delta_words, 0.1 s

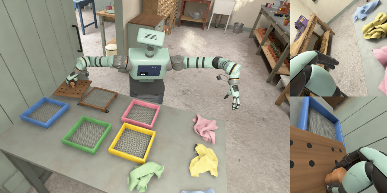R -504 751 1022, -12 99 9, -86 -6 -51, 16, tips 12 22 104, 18 51 105, 3 51 105. L 541 654 768, 0 100 0, -17 0 98, 81, tips 13 10 103, 18 -89 104, 3 -90 105. Base. Camera 858, 3 63 77, 100 -4 0

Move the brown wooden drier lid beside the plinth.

R left 22 down 8 away 14 cw 4 tipleft 1 close 15t501512497i500492497m500494497 L right 0 B500500500
